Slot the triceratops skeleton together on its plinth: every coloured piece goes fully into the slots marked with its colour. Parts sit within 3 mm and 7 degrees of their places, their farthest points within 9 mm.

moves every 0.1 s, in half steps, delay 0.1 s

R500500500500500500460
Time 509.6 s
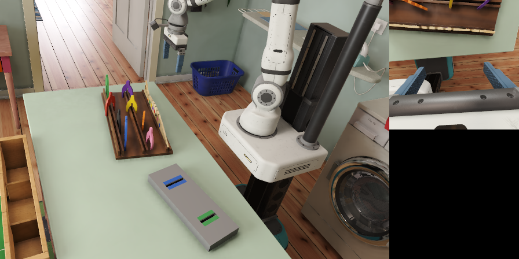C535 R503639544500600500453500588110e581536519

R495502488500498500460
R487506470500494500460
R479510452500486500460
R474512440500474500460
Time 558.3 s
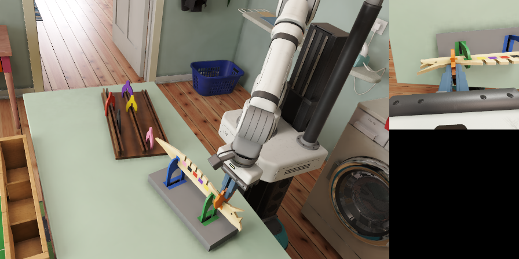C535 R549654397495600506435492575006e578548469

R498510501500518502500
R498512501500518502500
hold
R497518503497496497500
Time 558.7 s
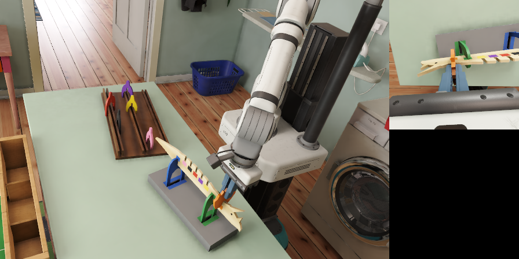C535 R549655397495600506440492580006e578548469

R497522505493490494500
R494522507495492495500
hold
hold
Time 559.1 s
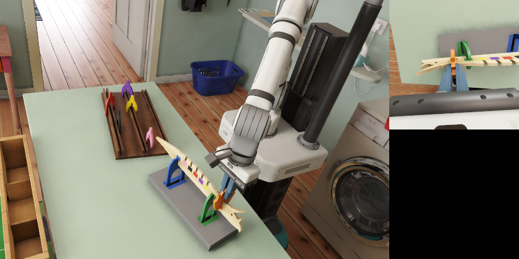C535 R549655397498600502437498578006e577547470

hold
R497520505
R497526505
hold
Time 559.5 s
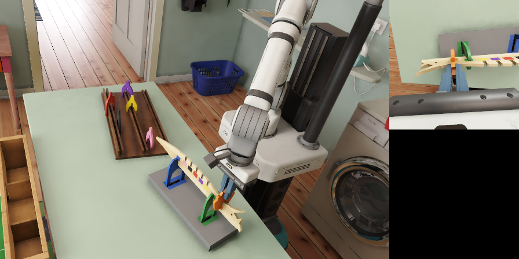C535 R549656397499600501437498578006e577547470

hold
R497510503500498498500
R497502503499498498510
R497500503499500498509
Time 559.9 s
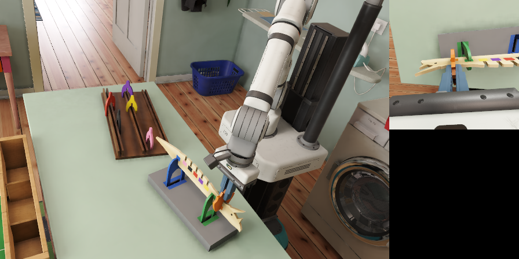C535 R549656397499600501437498577006e577547470

R500500502498500500500
hold
R502494500500500500515
R500468500
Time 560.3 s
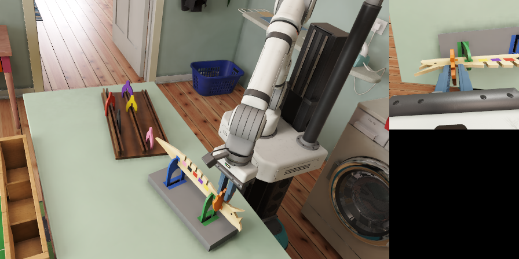C535 R549656398500600500437500577015e577547471

R497438503500498500500
R481430528500490500500
R463442557500482500500
R449468574500472500500
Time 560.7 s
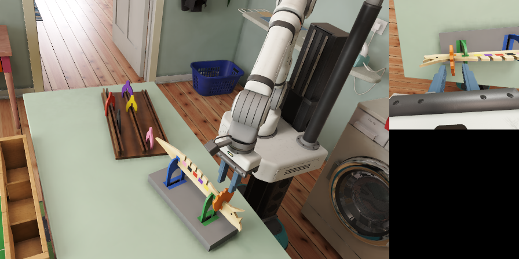C535 R547646400500600500434500575030e578544476

R448492578500464500500
R446508577502460500500
R446514577502458500500
R446516575502458500500
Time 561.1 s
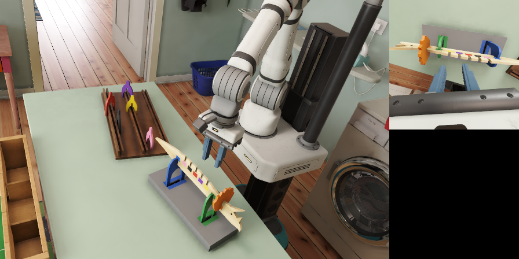C535 R537643415500600500418500558030e578540487

R448518576500460500500
R448520576500460502500
R448520578501458502500
R448518576502458500500
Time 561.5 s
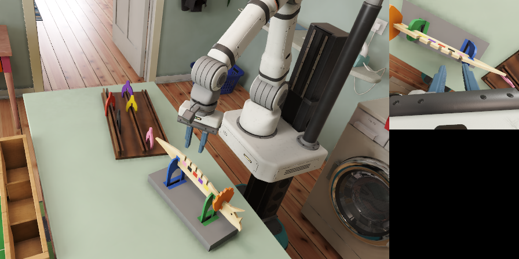C535 R526647431501600500405501531030e576539493

R446518575502460500500
R446518575500460500500
R448520576500458502500
R448520576501458502500
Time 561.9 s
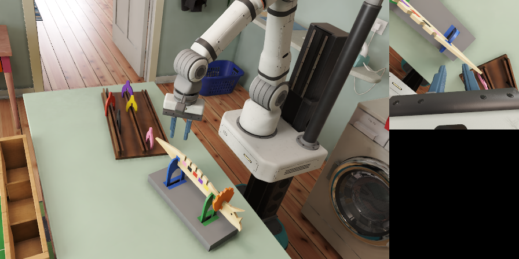C535 R515651447501600500400501502030e573539497

R448520576502460500500
R448522576502460500500
R448528576502460500500
R449534574502462500500
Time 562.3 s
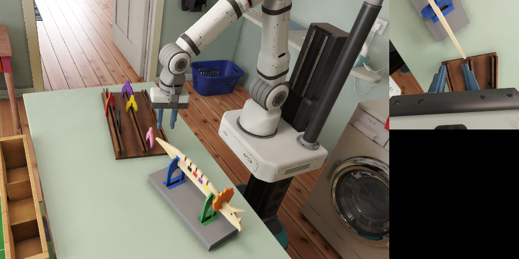C535 R504655463501600500404501473030e568540500

R452540568500466500500
R465542551500476502500
R480538530501488502500
R493524511
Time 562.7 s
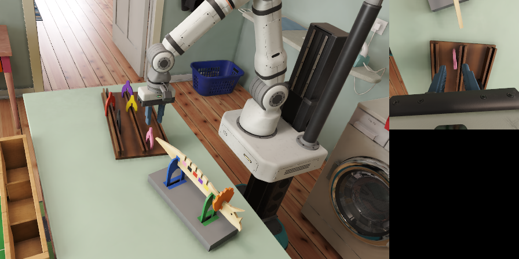C535 R494663477501600500413500451030e559542502

hold
R500500500500500500500
hold
hold
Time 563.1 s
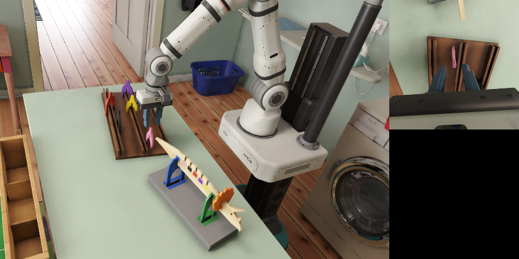C535 R493666479500600500414500449030e557543501

R500512502
R500526502
R498534501
R498530500
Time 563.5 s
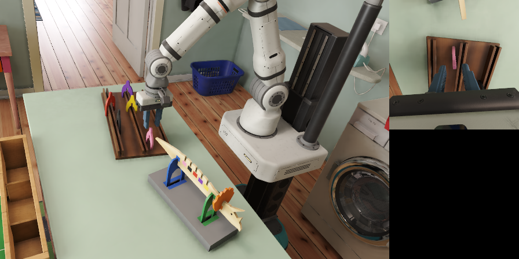C535 R493669479500600500414500450030e555544501

R500516500
hold
hold
R500500500500500500470
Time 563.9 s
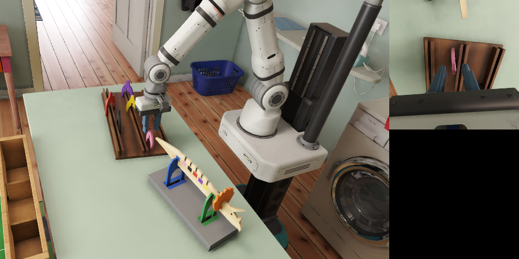C535 R493673479500600500414500450030e553545500

hold
hold
hold
hold
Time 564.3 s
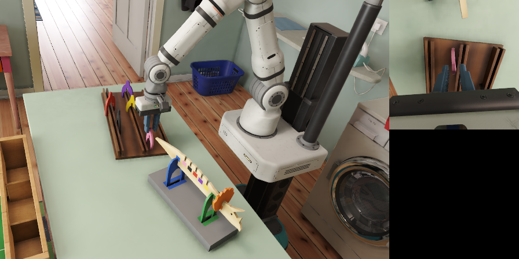C535 R493673479500600500414500450015e552545500

hold
R500496500
R500470500
R502440500500502500500
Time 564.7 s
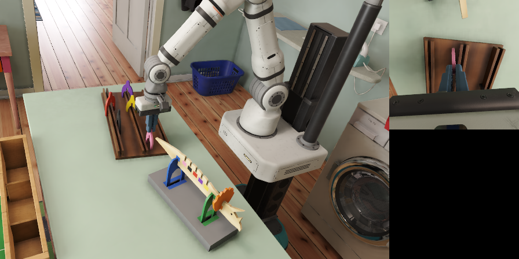C535 R493672479500600500414500450005e553545500

R505416497500510500500
R506408491500522500500
R508418485500532500500
R511430480500538500500
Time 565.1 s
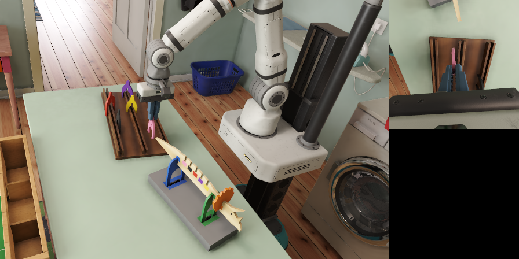C535 R494657478500600500410500456005e563541503

R517442473500538498500
R520446468500538498500
R524452461498540500500
R527458457498540500500
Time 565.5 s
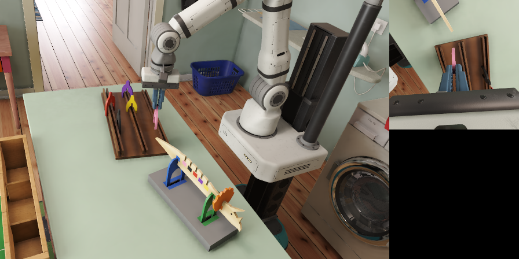C535 R497644473500600501402501482005e571538505

R531464452500540500500
R529470450500540500500
R530474448500540500500
R532478446499538498500
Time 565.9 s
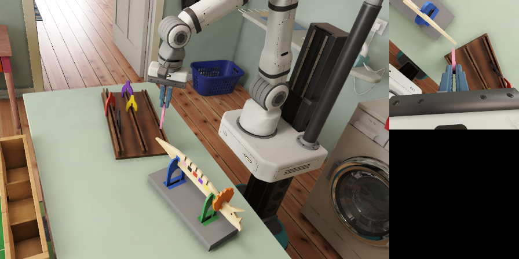C535 R503636463500600501401500512005e576537504

R534482445498538500500
R534484445500540500500
R534482445500540500500
R532484444498540500500
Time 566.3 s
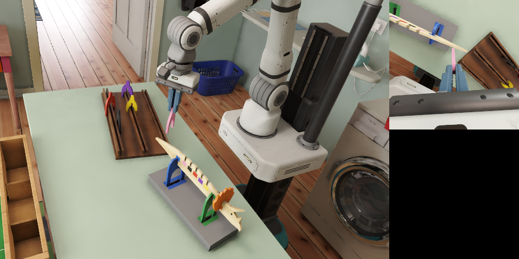C535 R510632451500600501408500539005e578537503

R534484445498540500500
R534484445500540498500
R535486443500538498500
R532492444498534500500
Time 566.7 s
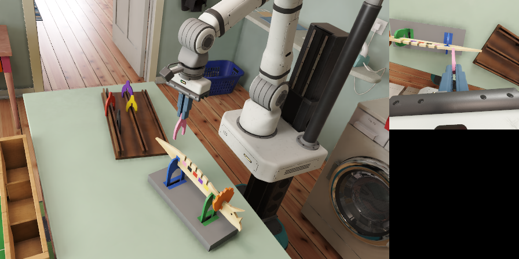C535 R517628440500600501423500564005e579537500

R528502453498524500500
R521510464500514500500
R511510480500506500500
hold
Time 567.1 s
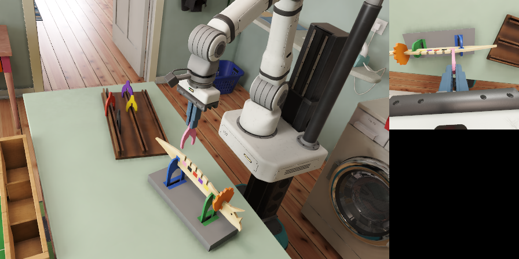C535 R522628430500600501436500577005e579538496

hold
R500498500
R500504500
R500522502
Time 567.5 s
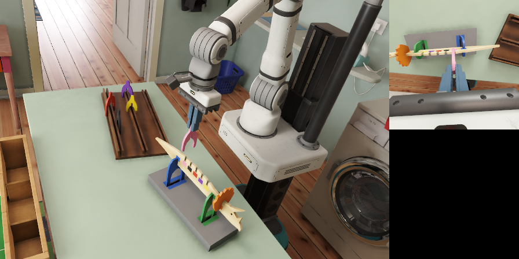C535 R523629429500600500437500578005e579538496

R500542502
R498564500
R500574502
R500566502
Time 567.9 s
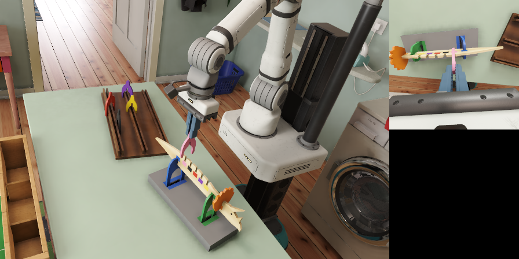C535 R523637429501600500437500577005e577539494

R500548500
R500534500
R500526500
R502522500
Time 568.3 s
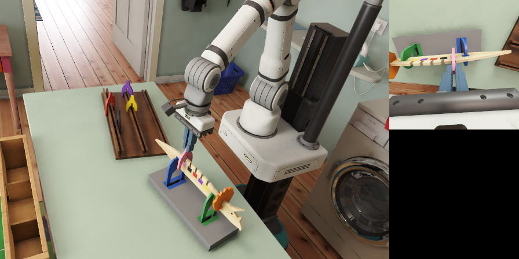C535 R523648429500600500437500577005e573540490

R502520500
R500518500
R500520500
R500522500
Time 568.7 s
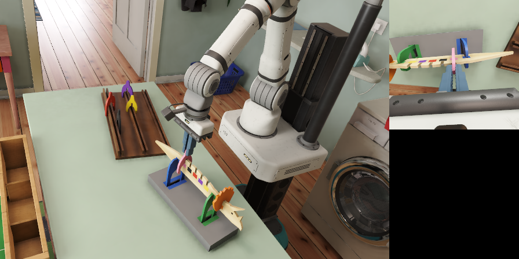C535 R523651429500600500437500577005e572541489

R502528499
R502536499
R500532498
R502518499
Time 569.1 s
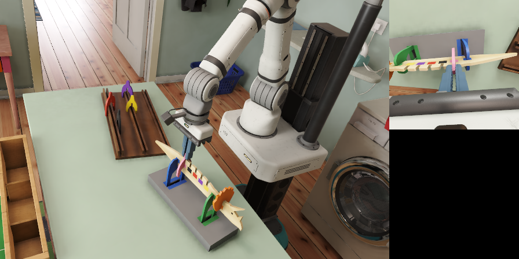C535 R523655429500600501437500577005e571542487

hold
hold
R500510500
R500502500500500500510
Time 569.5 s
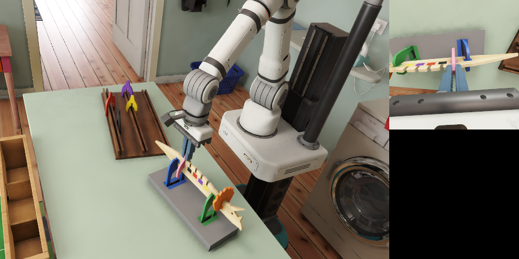C535 R523655429500600500437500577005e571542487

hold
hold
R500500500
R500494500
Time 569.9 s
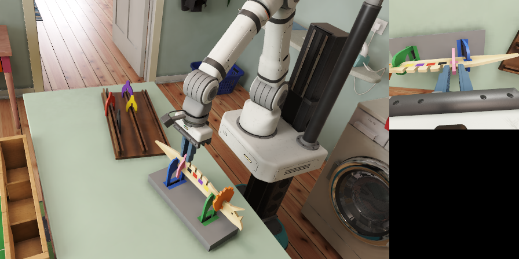C535 R523656429500600500437500577015e571542487

R500474502
R497456505500498500500
R474454529500490500500
R452466554500480500515
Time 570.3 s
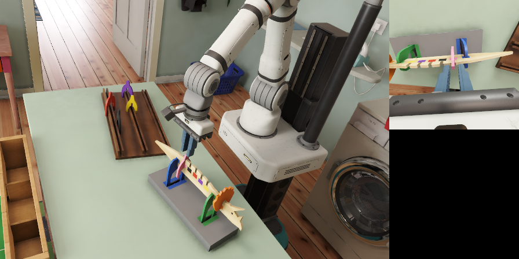C535 R522649430500600500436500577015e573541489

R438488567500472500500
R437504569500464500500
R438514567502460500500
R437516569502460500500
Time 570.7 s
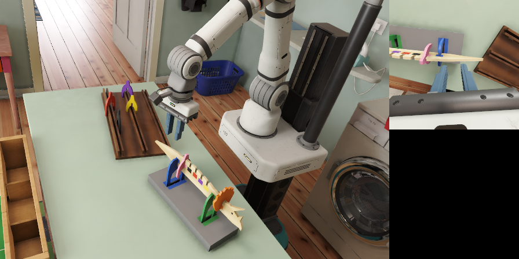C535 R510648444500600500420500561029e571540495

R437516569500460500500
R438516567500460500500
R438516567502460500500
R440516567501460502500
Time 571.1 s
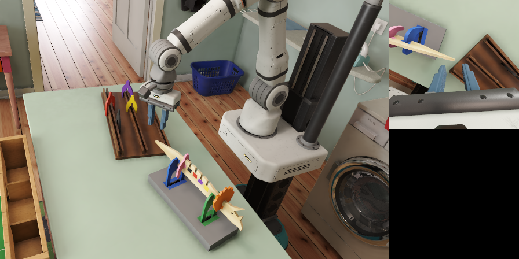C535 R497651458501600500406501535030e565541497

R439516569500460502500
R437516569500460500500
R438516567502460500500
R438516567502460500500
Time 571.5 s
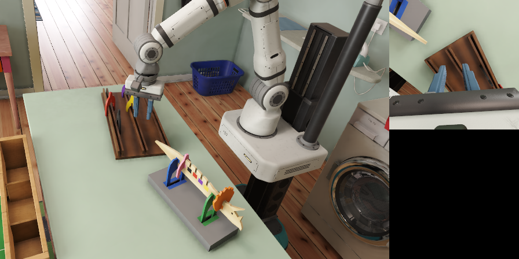C535 R484654472501600500400501507030e557543500

R440516567500460502500
R437518569500460502500
R440520567502462500500
R443524564502466500500
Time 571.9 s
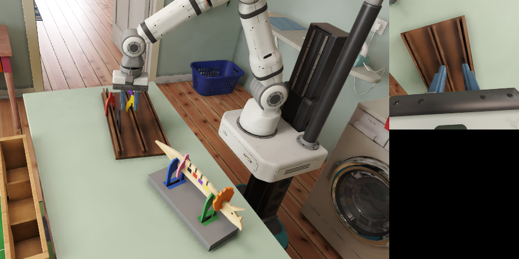C535 R471658487500600500402500478030e548547504

R455528549500476500500
R471528532500488500500
R486518515
hold
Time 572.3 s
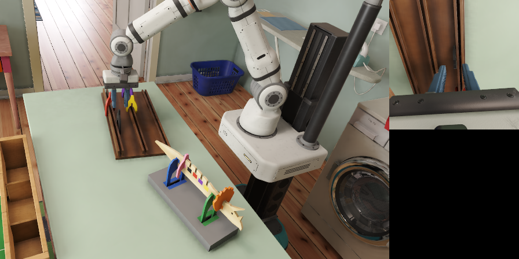C535 R463664496501600500407501464030e539552507

hold
hold
hold
R500512500
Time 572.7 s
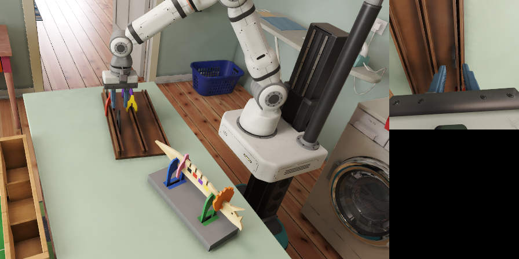C535 R463664496501600500407501464030e538552507

R500526500
R500532500
R500530500
R502518500
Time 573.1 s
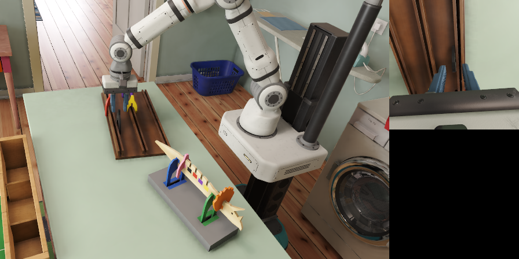C535 R463669496501600500407501464030e536554507

R500506500
hold
R500498500500500502470
hold
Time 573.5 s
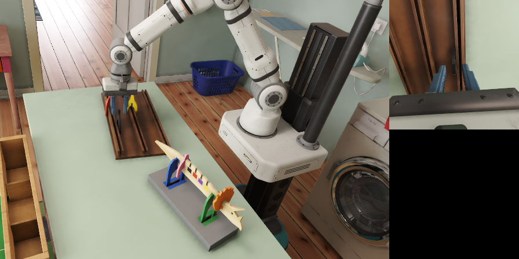C535 R463671496501600500407501464030e535555506

R500500500500500500500
R500500500
hold
hold
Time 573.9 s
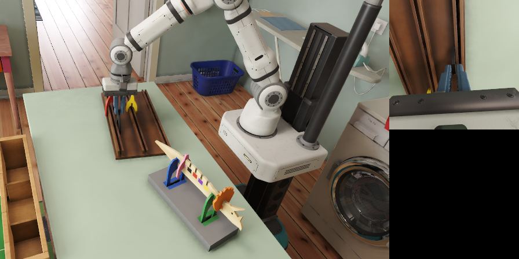C535 R463671496500600500407500464006e535554507

hold
hold
R500494500
R502468500
R505440497
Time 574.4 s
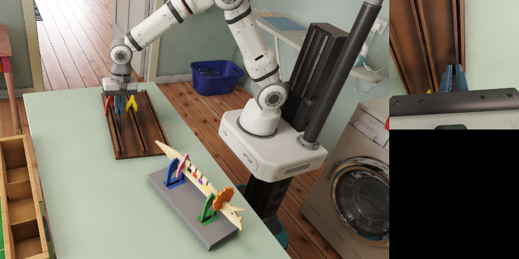C535 R463670496500600500407500464005e535554507

R522424477500508500500
R540424454500518500500
R557438438500528500500
R565452430500536498500
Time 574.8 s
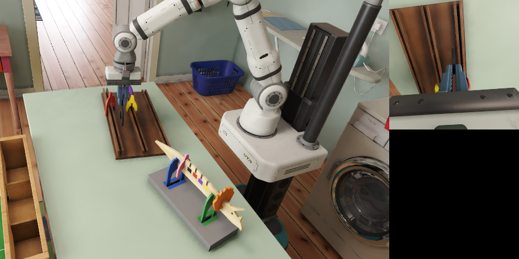C535 R467656491500600500405500470005e545548506

R566464426500540498500
R566466426500540500500
R568466426498540500500
R568466426498540500500
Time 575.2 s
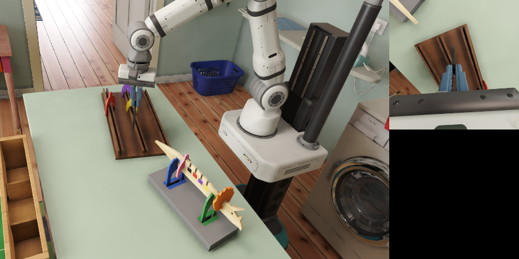C535 R480648476500600501400500497005e557543502

R568468426499542498500
R566468424500542498500
R568466426500540500500
R568466426498540500500
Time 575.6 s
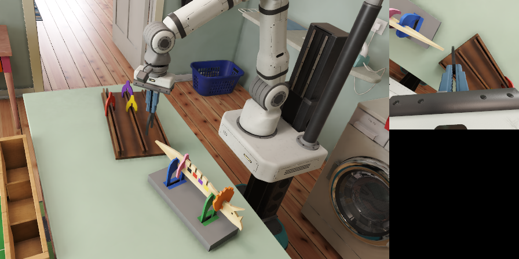C535 R494641461500600501404500527005e567540500

R568466426498540500500
R566468426499542498500
R566468424500542498500
R566466426500540498500
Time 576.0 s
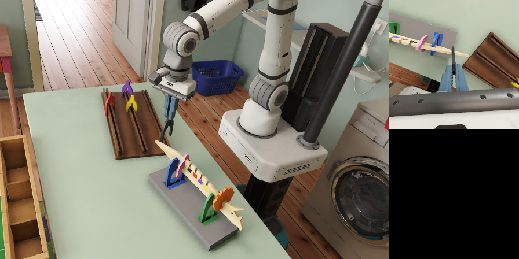C535 R508634445500600501415500553005e575538499

R566468426498538500500
R565476428498534500500
R551490443498522500500
R534506461500510498500
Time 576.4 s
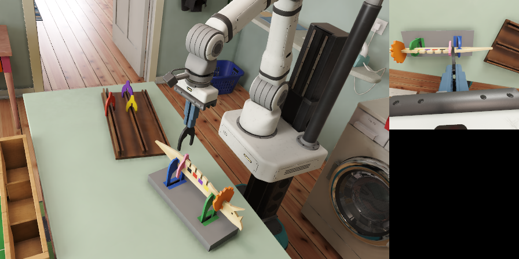C535 R522627429500600501433500574005e579538496

R515508481
hold
hold
R500500502
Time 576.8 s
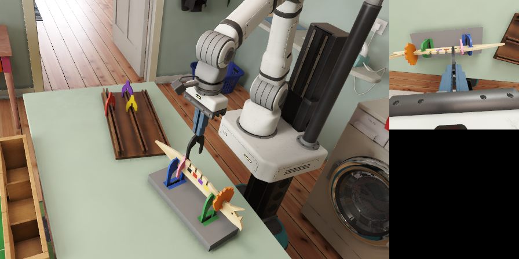C535 R527628424501600501436500577005e579538494

hold
hold
R500522500
R500548500
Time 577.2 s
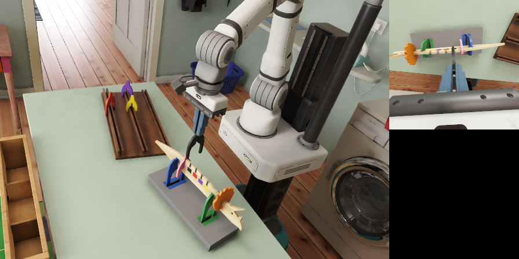C535 R527629424501600501436500577005e579538494

R500574500
R500582500
R500570500
R500552500
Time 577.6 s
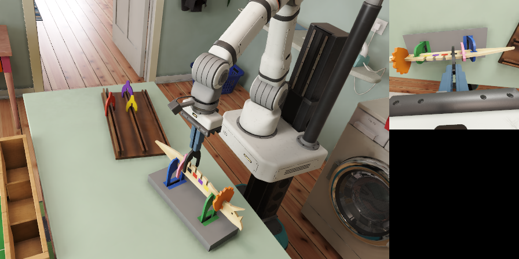C535 R527644424501600501436500577005e576540490

R500536500
R500528500
R498524500500500502500
R496522499
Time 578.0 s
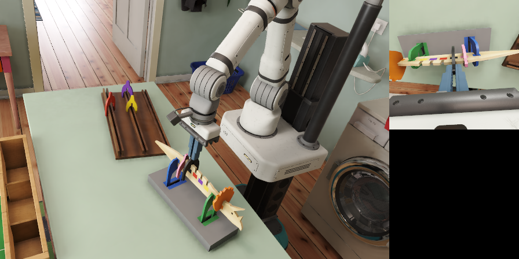C535 R527650424501600501436500577005e573541487

R498520500
R498524500
R500534498
R503542497
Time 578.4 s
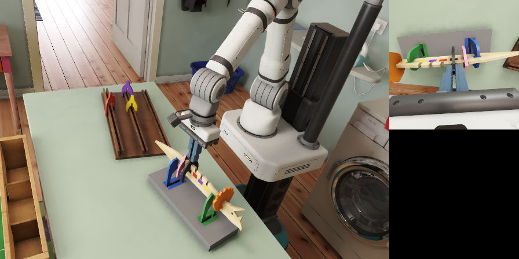C535 R527652424500600500436500577005e573541486

R503534497
hold
hold
hold
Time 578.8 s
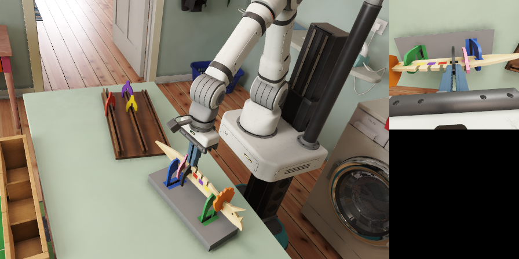C535 R527655424500600500436500577005e572542484

R500508500
R500502500500500500510
R500500502
hold
hold
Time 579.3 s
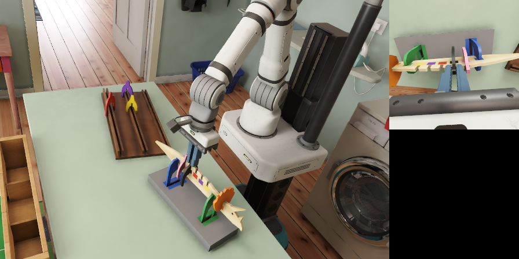C535 R527655424500600501436500577013e572542485

R500494500
R500478500
R495460503
R479452526500498500500
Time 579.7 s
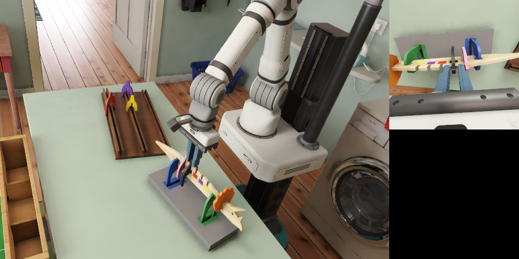C535 R527654424500600501436500577015e573542486

R458460551500496500515
R442480574500492500500
R436500583500490500500
R431510586500488500500
